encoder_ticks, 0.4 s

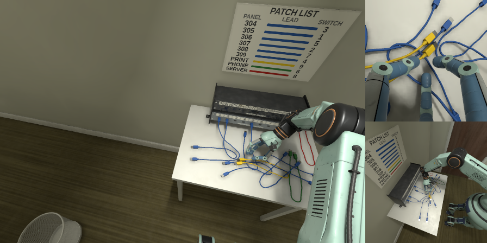R joints 15 58 73 -152 -75 113, 469 -32 43, -36 53 -77, 82 58 2, 25, tips 0 -20 147, 18 10 147, -18 11 147. Torso joints 266. Base. Camera 47 226 758, 61 13 -78, 21 -98 0
2224,2711,2883,316,1195,3331,25,0,-20,147,18,10,147,-18,11,147,266,0,0,2048

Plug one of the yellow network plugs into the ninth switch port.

2208,2721,2900,316,1222,3357,25,0,-20,147,17,10,147,-17,10,147,266,0,0,2048
